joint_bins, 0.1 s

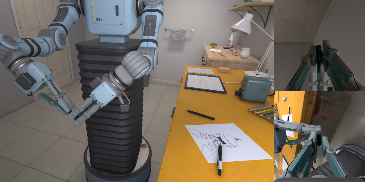R joints 53 -8 43 39 -91 -2, 528 18 890, 0 70 -72, 20 -70 -68, 9. L joints 38 1 66 -134 88 100, 527 57 866, 20 -71 -68, 98 15 13, 14. Torso joints 339. Camera 903 308 1130, -90 -17 -39, -20 98 2

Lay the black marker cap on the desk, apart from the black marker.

128 128 128 128 128 128 63 128 128 128 128 128 128 0 128
